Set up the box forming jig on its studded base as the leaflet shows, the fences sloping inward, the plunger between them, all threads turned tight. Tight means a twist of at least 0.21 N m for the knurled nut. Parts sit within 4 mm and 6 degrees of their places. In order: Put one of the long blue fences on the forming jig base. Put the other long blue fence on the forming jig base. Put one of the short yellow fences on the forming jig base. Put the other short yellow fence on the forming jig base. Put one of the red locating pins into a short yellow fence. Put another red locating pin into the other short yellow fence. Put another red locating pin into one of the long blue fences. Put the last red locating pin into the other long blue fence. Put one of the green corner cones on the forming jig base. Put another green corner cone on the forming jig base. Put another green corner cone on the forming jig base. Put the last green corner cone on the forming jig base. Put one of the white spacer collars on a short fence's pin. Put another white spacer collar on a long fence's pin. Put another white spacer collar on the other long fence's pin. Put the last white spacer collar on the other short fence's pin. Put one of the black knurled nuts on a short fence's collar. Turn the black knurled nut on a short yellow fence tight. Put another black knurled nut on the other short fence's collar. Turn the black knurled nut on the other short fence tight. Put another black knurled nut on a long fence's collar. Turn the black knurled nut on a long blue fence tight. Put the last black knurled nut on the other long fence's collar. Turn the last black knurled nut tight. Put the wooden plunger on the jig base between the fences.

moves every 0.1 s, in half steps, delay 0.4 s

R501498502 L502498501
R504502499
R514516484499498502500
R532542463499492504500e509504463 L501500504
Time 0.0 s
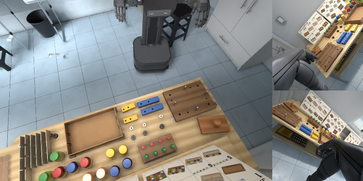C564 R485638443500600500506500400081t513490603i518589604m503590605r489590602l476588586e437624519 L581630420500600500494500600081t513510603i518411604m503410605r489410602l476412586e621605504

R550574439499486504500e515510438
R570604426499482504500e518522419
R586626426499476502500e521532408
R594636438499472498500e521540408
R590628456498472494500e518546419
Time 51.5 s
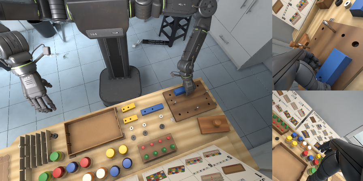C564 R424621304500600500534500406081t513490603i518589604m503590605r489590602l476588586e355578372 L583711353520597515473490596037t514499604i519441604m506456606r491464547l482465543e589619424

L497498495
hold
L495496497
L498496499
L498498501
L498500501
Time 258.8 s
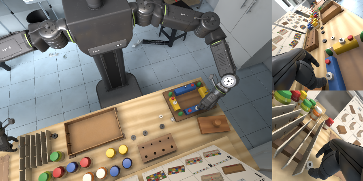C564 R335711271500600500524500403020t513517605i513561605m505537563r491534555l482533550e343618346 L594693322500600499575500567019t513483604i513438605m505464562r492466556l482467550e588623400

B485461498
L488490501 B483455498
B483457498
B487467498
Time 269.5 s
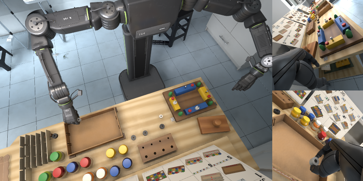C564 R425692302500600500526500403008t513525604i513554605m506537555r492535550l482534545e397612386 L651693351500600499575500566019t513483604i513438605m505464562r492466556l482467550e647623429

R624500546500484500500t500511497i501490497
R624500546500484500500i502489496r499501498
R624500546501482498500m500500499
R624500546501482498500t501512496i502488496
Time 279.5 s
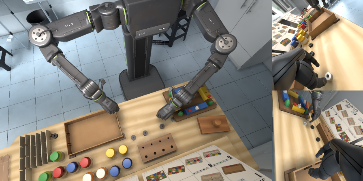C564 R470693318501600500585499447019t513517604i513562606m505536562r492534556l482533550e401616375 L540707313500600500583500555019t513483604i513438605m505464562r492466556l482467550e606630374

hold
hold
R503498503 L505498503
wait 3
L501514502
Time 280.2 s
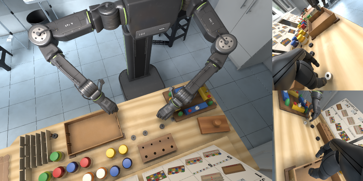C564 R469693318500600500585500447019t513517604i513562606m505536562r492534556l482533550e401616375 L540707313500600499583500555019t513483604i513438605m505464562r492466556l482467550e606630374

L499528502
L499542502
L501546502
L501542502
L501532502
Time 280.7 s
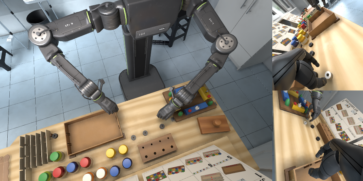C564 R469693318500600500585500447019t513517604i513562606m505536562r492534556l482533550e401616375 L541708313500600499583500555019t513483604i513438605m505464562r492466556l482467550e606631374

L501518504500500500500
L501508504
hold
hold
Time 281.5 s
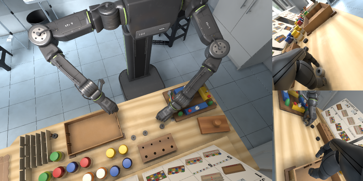C564 R469693318500600500585500447019t513517604i513562606m505536562r492534556l482533550e401616375 L541718313500600500583500555019t513483604i513438605m505464562r492466556l482467550e603639375

Lt500496500i500504500
Li500504500
Lt500497500i500504500
Lt500497500i500504500
Lt499500500i500501500
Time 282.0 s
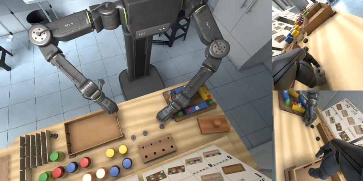C564 R469693318500600500585500447019t513517604i513562606m505536562r492534556l482533550e401616375 L541718313500600500583500555013t513478604i513442605m505464562r492466556l482467550e603639375

Lt500495499i500505499m500500499r500500499l500500499
Lt501490497i501509497m500500497r500500497l500500498
Lt502488496i502511496
Lm500500497l501500498
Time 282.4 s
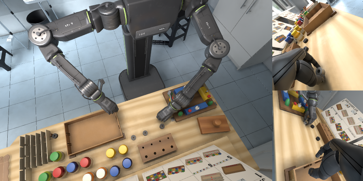C564 R469693318500600500585500447019t513517604i513562606m505536562r492534556l482533550e401616375 L541718313500600500583500555009t513476604i513445605m505464562r492466556l482467550e603639375

Lt502488497i502512497m500500497r500500498l501500498
L501496502t501488497r500500498
L501486502m500500497r500500498l500500498
L502474501
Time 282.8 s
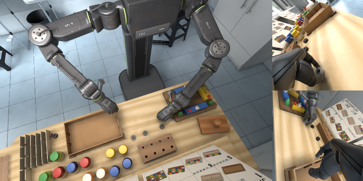C564 R469693318500600500585500447019t513517604i513562606m505536562r492534556l482533550e401616375 L541718313500600500583500555007t513474604i513447605m506464560r492466553l482467548e603639375

L508456506m500500497r500500498l500500498e517466495
L515438511500502500500e532452502
L534426520500504500500e548446510
L560424532500504500500m500499499r500499498l500499499
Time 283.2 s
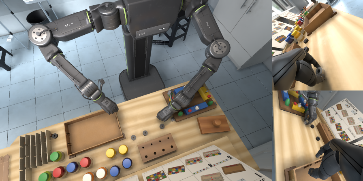C564 R469693318500600500585500447019t513517604i513562606m505536562r492534556l482533550e401616375 L541717313500600500583500555006t512474604i513447605m506463556r492466551l482467546e603639375

L584436544500506500500
L600454550
L607468555502506501500
L610478556502506501500e578490577
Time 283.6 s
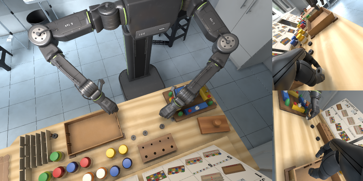C564 R469693318500600500585500447019t513517604i513562606m505536562r492534556l482533550e401616375 L544706315500600499584500554006t512474604i513447605m506463554r492466549l482467544e608631375

L610484558e570492579
L610486558502506499500e562496581
L612488558e557496584
L612488558502506499500t503488496m500500499r500499499l500499499e552496588
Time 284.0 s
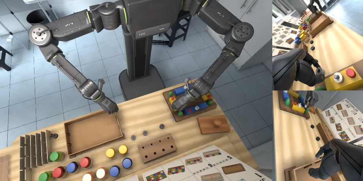C564 R469693318500600500585500447019t513517604i513562606m505536562r492534556l482533550e401616375 L562698323500600499586500552007t512474604i513447605m506463553r492465548l482466544e624625385

L612488558e545494587
L612488558500506500500e538494583
L610492556502506499500
L607494555502506499500
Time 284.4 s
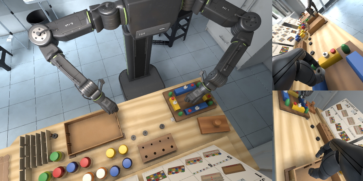C564 R469693318500600500585500447019t513517604i513562606m505536562r492534556l482533550e401616375 L582696333500600499587500549007t512474604i513447605m506463553r492465548l482466543e636624400

L593502548502506499500
L577512540
L550514526
L526510514
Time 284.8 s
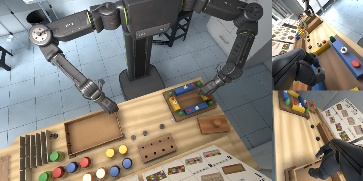C564 R469693318500600500585500447019t513517604i513562606m505536562r492534556l482533550e401617376 L601694343500600499589500546007t514474604i513447605m506463552r492465547l482465543e644623415

L508504506500500500500
Lt501489497r499499500
hold
hold
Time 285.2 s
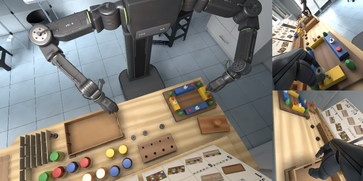C564 R469693318500600500585500447019t513517604i513562606m505536562r492534556l482533550e401617376 L614696349500600500590500544007t514474604i513447605m506463552r492465547l482465543e646623424

hold
hold
L498498501
hold
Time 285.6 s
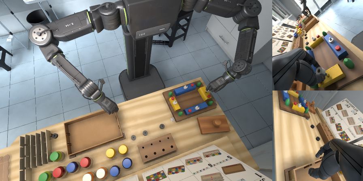C564 R469693318500600500585500447019t513517604i513562606m505536562r492534556l482533550e401617376 L614696349500600500590500544007t513474604i513447605m506463552r491464547l482465543e646624425

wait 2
L500500500
L500502500
L500506500
L501508502
L501510502
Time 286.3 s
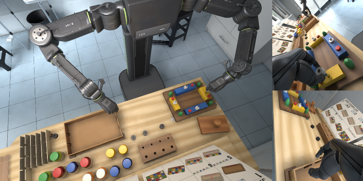C564 R469693318500600500585500447019t513517604i513562606m505536562r492534556l482533550e401617376 L614696349500600500590500544007t513474604i513447605m506463552r491464547l482465543e646624425

L501508502
L501508502
L501506502
L499506502
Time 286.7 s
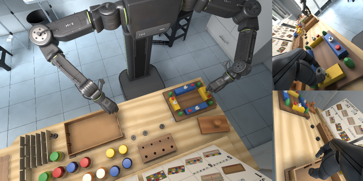C564 R469693318500600500585500447019t513517604i513562606m505536562r492534556l482533550e401617376 L614697349500600500590500544007t513474604i513447605m506463552r491464547l482465543e646624424

L498504501
L499504502
L501506502
L501510502
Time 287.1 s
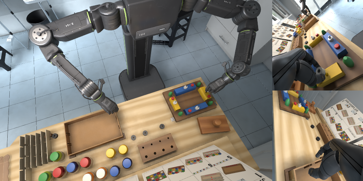C564 R469693318500600500585500447019t513517604i513562606m505536562r492534556l482533550e401617376 L614699349500600500590500544007t513474604i513447605m506463552r491464547l482465543e646625424

L500512500
L500512500
L501512502
L501512502
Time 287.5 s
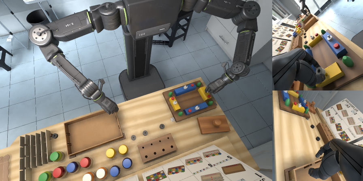C564 R469693318500600500585500447019t513517604i513562606m505536562r492534556l482533550e401617376 L614700349500600500590500544007t513474604i513447605m506463552r491464547l482465543e645625424

L499512502
L499512502
L501510502
L501508502
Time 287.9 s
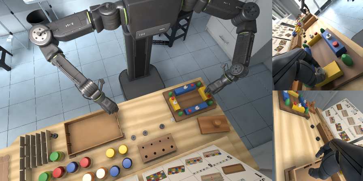C564 R469693318500600500585500447019t513517604i513562606m505536562r492534556l482533550e401617376 L614702349500600500590500544007t513474604i513447605m506463552r491464547l482465543e645627423

L501506502
L499506502
hold
L501498502
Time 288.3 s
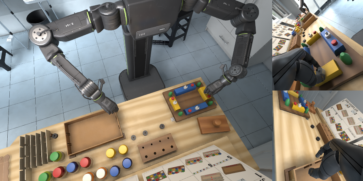C564 R469693318500600500585500447019t513517604i513562606m505536562r492534556l482533550e401617376 L614705349500600500590500544007t513474604i513447605m506463552r491464547l482465543e645628423

L501498502
hold
hold
hold
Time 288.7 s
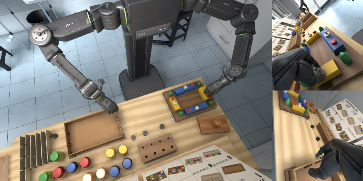C564 R469693318500600500585500447019t513517604i513562606m505536562r492534556l482533550e401617376 L614705349500600500590500544007t513475604i513447605m506463552r491464547l482465543e645628422

hold
Lt500490497i501510497
Lt500496499i500504499
Lt500501500i500499500
hold
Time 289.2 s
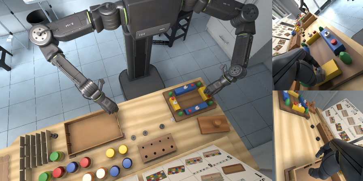C564 R469693318500600500585500447019t513517604i513562606m505536562r492534556l482533550e401617376 L614705349500600500590500544007t513475604i513447605m506463552r491464547l482465543e645628422

Lt500502500i500498500
Lt500502500i500498500
Lt500504500i500496500
Lt500506500i500494500m500501505r500500503l500501501
Lm500502506r500502505l500502505
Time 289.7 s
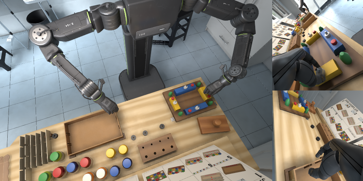C564 R469693318500600500585500447019t513517604i513562606m505536562r492534556l482533550e401617376 L614705349500600500590500544010t513476604i513445605m506463552r491464547l482465543e645628422

Lm500501506r500501503l500501503
Lm500500505r501502503l500500504
L498486501m500499504r501502503l501501503
L496468499500496500500l501501503
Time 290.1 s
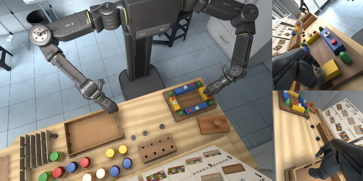C564 R469693318500600500585500447019t513517604i513562606m505536562r492534556l482533550e401617376 L614705349500600500590500544017t513481604i513440605m506463555r491464549l482466543e645628422

L480452489500486500500r500500502
L460446473500476500500l500500501
L432458454500466500500
L412476438498458501500r500499501e488480447
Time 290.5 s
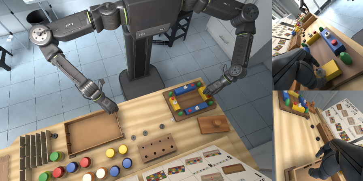C564 R469693318500600500585500447019t513517604i513562606m505536562r492534556l482533550e401617376 L614704349500600500590500544019t513483604i513438605m506464561r492467553l482467548e645628422

L401494431498456501500
L397504430498458501500
L395510430498460501500
L395510430498462501500
